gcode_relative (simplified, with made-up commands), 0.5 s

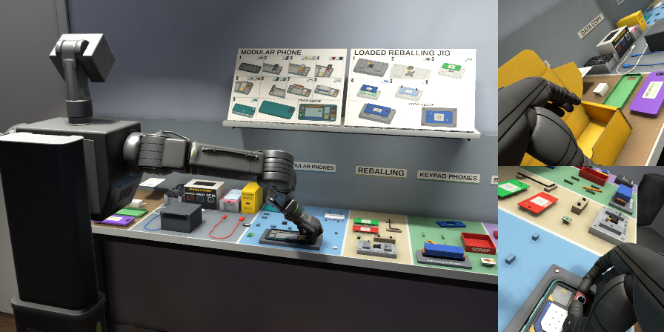R 481 -558 23, 37 0 -93, 0 -100 0, 4, tips 15 27 91, 15 49 92, 5 37 53, -9 36 47, -18 35 43. L 386 421 171, 15 -30 -94, -81 51 -29, 81, tips 13 10 103, 18 -89 104, 3 -89 105, -11 -90 102, -24 -88 86. Base. Camera -952 -751 667, 93 27 -26, 28 -96 0

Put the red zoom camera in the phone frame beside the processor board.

T1 G91 G1 X0.1 Y0.1 Z-0.7 A0.0 B0.0 C0.0 S5.8
T1 M100 (thumb) -0.6 -6.3 2.1
T1 M100 (index) -1.4 7.1 3.4
